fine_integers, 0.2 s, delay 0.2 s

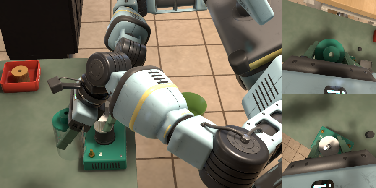R 530 84 921, 44 33 -83, 60 -80 0, 53. L 609 235 1053, 54 -2 -84, -5 -100 -1, 68. Base. Camera 505 934 1786, -8 -74 -67, -99 11 0
53050,8378,92080,-27006,-8967,-8115,5302,60943,23519,105316,30073,-801,8763,6843,0,0,0

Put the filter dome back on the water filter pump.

53034,8382,92182,-27007,-8968,-8118,6926,60905,23531,105342,30073,-801,8761,6241,-3,6,1
